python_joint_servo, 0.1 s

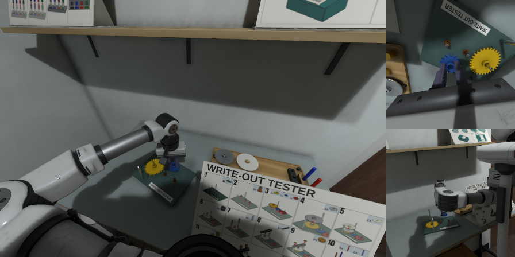R joints -88 99 86 125 81 88 128, 596 163 978, 1 -1 -100, -26 96 -1, 20. Torso joints 670. Base. Camera 255 15 1473, 77 14 -63, 17 -98 0
arm.servo_j([-1.539, 1.725, 1.505, 2.184, 1.405, 1.527, 2.226])
arm.gripper.move(0.020)
torso.move(0.670)
base.move(0.000, 0.000, 0.000)

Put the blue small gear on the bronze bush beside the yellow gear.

arm.servo_j([-1.609, 1.723, 1.500, 2.174, 1.410, 1.540, 2.314])
arm.gripper.move(0.000)
